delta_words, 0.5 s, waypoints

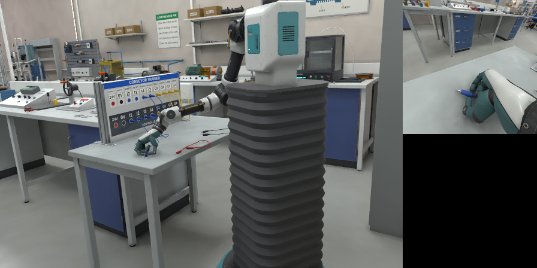R -287 480 1519, 3 87 -48, -100 0 -6, 7, tips 17 31 106, 18 63 108, 7 43 74, -10 40 66, -21 39 59. Base. Camera 1256, -1 25 97, 100 6 0

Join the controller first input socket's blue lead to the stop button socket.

R down 2 tipaway 0 close 7t500504501i501493500m499500500r500500499l501500500 B500501500
